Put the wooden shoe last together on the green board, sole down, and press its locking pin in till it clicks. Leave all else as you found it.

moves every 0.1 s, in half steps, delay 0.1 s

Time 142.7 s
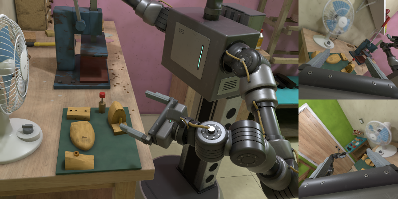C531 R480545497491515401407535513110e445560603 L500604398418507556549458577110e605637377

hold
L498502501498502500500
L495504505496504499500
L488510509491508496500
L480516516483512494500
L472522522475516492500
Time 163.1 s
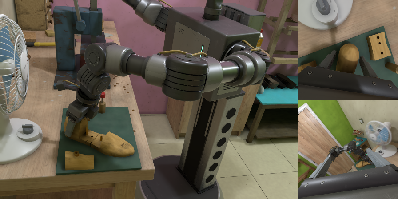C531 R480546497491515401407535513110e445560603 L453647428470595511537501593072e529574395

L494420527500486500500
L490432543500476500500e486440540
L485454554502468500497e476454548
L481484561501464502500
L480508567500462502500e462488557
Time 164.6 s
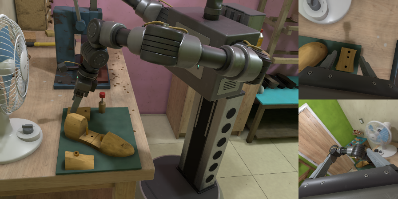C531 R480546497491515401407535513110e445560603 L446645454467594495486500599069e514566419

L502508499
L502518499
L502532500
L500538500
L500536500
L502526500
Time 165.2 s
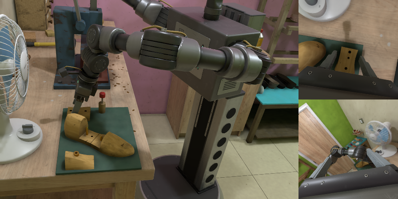C531 R480546497491515401407535513110e445560603 L446650454467594495486500599069e513570419

L502512500
hold
L500500500
L500500500500498500465
hold
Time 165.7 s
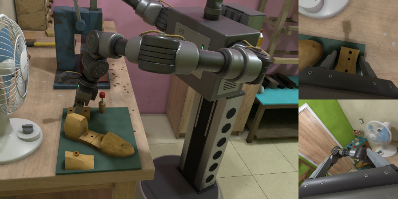C531 R480546497491515401407535513110e445560603 L446654454467594495486500599069e513572418

hold
hold
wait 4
L500490500
L500480500
L500464498
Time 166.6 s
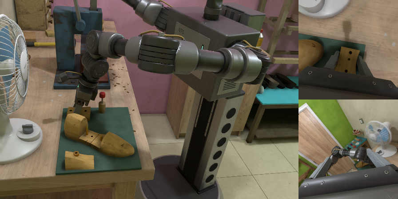C531 R480546497491515401407535513110e445560603 L446653454467594495485500599055e513572419

L503450497500502500500
L509440488500506500500
L518436475500512500500
L529432455500520500500
L539430439500526500500
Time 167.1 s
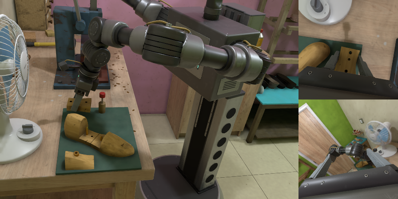C531 R479546497491515401407535513110e445560603 L447641452466594496490500599055e516564416

L548434427500532498500
L554442420500538498500
L556462419500538498500
L554484420500536500500e576494430
L547512433500532500500e561508442
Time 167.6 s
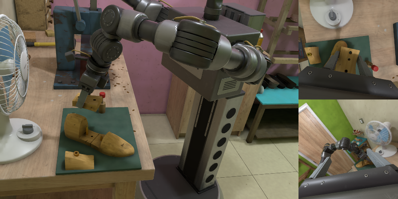C531 R480546497491515401407535513110e445560603 L460626432467594507521500598055e537556394

L535536447500526500500e544524453
L524556467500516498500e524534467
L513562478500508498500
L506550491500504500500
L503532497
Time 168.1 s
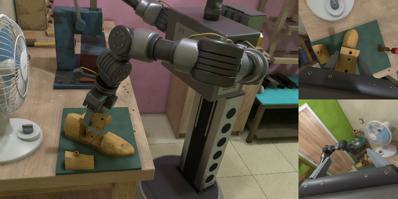C531 R480546497491515401407535513110e445560603 L467637422469594512536500593055e544563386

L502514500
hold
hold
hold
L498500501
L495502503500500502500
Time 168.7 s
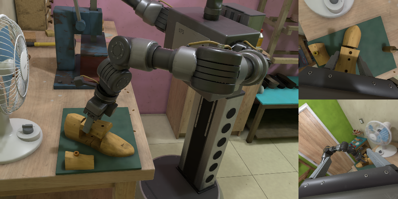C531 R480546497491515401407535513110e445560603 L467640421469594512537500593055e543564386

L493506503
L495508503501500502500
L498510501501500502500
L500512500
L500512500
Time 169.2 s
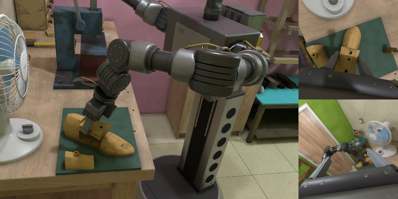C531 R480546497491515401407535513110e445560603 L466642422467594513537500593055e543566386

L500512500
L500512500
L500512500
L500512500
L500512500
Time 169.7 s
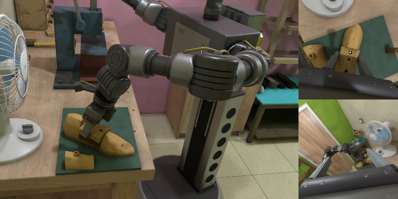C531 R480546497491515401407535513110e445560603 L466645422467594513537500593055e542568385

L500512500
L502512500
L502512500
L500512500
L500510500
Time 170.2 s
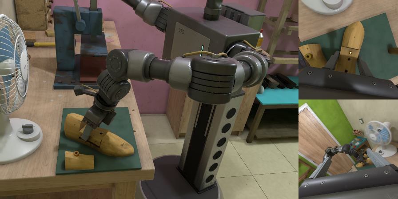C531 R480546497491515401407535513110e445560603 L466648422467594513537500593055e542570385

L500510500
L500508500
hold
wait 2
L500502500498500500511
hold
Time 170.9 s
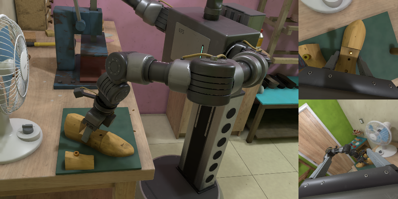C531 R480546497491515401407534513110e445560603 L466650422467594513537500593055e542571385

hold
hold
hold
hold
L502494500
L502486500
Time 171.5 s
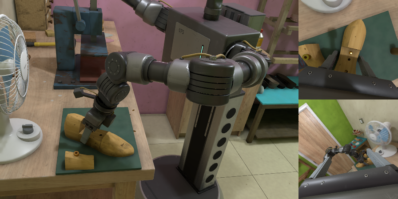C531 R480546497491515401407535513110e445560603 L466650422467594512537501593066e541571385

L502478499
L502476499
L508470494500496500500
L512464484502492500500
L514462468502484500500
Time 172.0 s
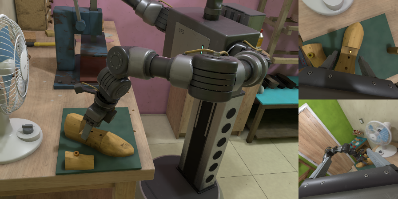C531 R480546497491515401407535513110e445560603 L467645421467594512536501593066e543568385

L511464451500472500500
L504472439500464498467
L497480434500460498500
L489488434500460498500
L485496435498460500500
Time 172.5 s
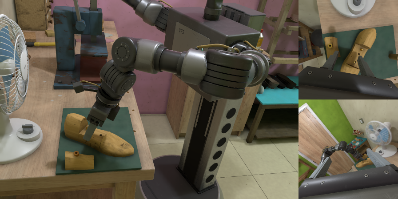C531 R480546497491515401407535513110e445560603 L468637408466594504509500600046e548564383

L479504440498462500500e488494509
L477510449500468500500e481498512
L475512465500478500500e479506511
L479514483500486500500
L485510494
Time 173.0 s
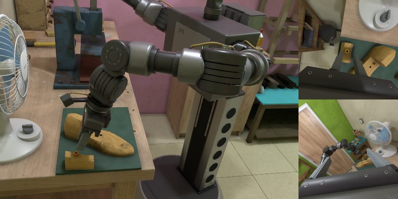C531 R480546497491515401407534513110e445560603 L463638396466594495484500599033e545564385

hold
hold
L502500500
hold
L500502500
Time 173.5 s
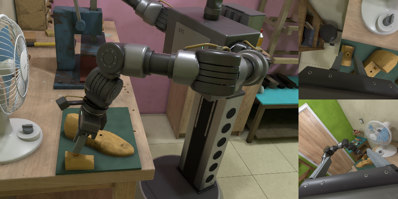C531 R480545497491515401407534513110e445560603 L462639395466594494481500598033e543566385

L500506500
L500512500
L500524500
L500532500
L500530500
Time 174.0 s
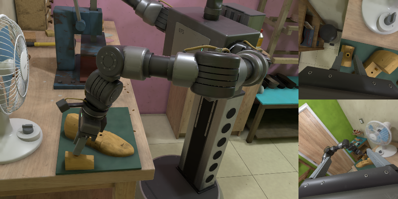C531 R480546497491515401407535513110e445560603 L461642395466594494481500598033e543567385

L500520500
hold
hold
hold
L500500498500500500468
hold
